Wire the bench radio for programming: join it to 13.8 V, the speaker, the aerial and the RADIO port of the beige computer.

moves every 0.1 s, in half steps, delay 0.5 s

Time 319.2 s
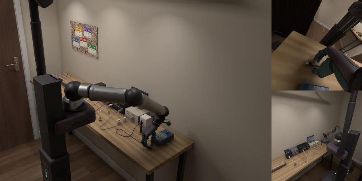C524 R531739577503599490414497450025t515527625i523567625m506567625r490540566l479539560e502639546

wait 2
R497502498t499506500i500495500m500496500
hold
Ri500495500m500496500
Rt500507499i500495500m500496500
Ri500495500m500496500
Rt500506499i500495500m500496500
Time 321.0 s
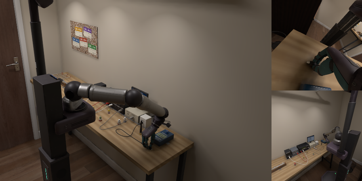C524 R531740577503599490414497449008t515535624i523558626m506559625r490540564l479539558e502641547

R423460526498424499500e490442506
R420470528498422499500r500501498l500501498
R417474538498422499500
R412476549499422497500
R405472571500424496500r499501499l500501499
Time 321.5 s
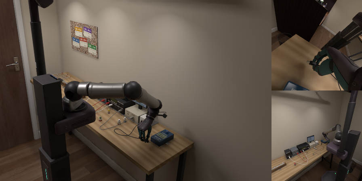C524 R524728579507599491429498429007t515536624i524558626m507558625r490540560l479539555e500629545

R402468589501428494500e504472578
R400464604501438494500e506482595
R405464612502448492500r500501499l500501499e505492609
R410464619502460492500e503496617
R417466623502468492500e498504625
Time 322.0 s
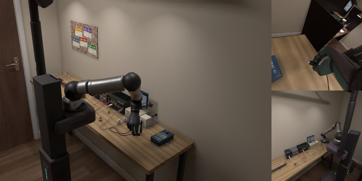C524 R508722587512599495477498403007t515536624i524558626m507558625r490541558l479540552e499618549

R419468627504474493500e491510630
R420472629505478491500e483512633
R420478629505480491500e474516637
R419488631506480490500e457506646
R420500629508480491500e439498649
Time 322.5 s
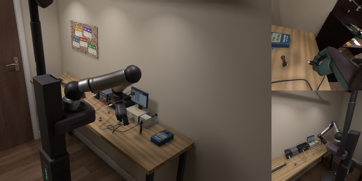C524 R489715609518598502516499401007t515536624i524558626m507558625r490542556l478542551e500614567

R418514629508478491500e432506645
R420528625509478489500e431528635
R422540619509478489500e432548625
R431550606509480489500
R441550588509482492500
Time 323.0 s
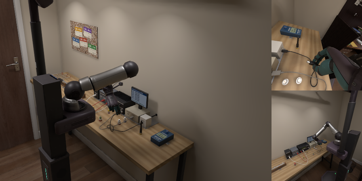C524 R474711636524597508531500405007t515536624i524558626m507558625r490542556l478542551e496616595

R455544564508486493500
R468534544
R481522526504494497500
R490512513
hold
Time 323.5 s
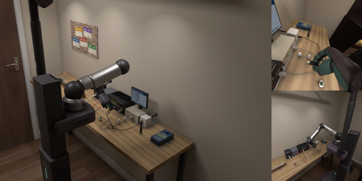C524 R459717661529594516545502410007t515536624i524558626m507558625r490542556l478542551e482621622

hold
R499500497
hold
hold
hold
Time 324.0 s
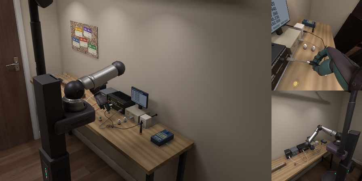C524 R453723669531593521550503413007t515536624i524558626m507558625r490542556l478542551e475627632

hold
hold
hold
R503498495
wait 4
R503502506499498506500
R509506517498498512500
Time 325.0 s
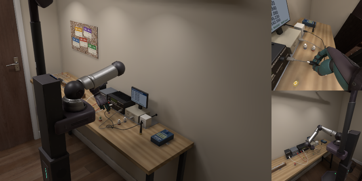C524 R453724669530593521550503413007t515536624i524558626m507558625r490542556l478542551e475627632

R517512530494496519500
R525516542492496526500
R530522553490494534500
R535526561488496537500
R536530562489496535500
R536530555491496527500
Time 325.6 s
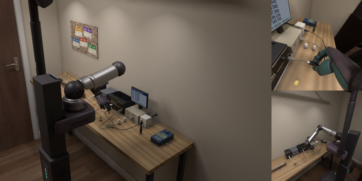C524 R454724671527594520550504414007t515536624i524558626m507558625r490542556l478542551e475628631

R533524544495498518500
R530516533
R526508524
R522504517
R518500513
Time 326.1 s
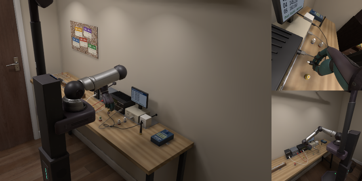C524 R460730682504599513551509415007t515536624i524558626m507558625r490542556l478542551e478633630

R515500511
R513498510
R512498511
hold
hold
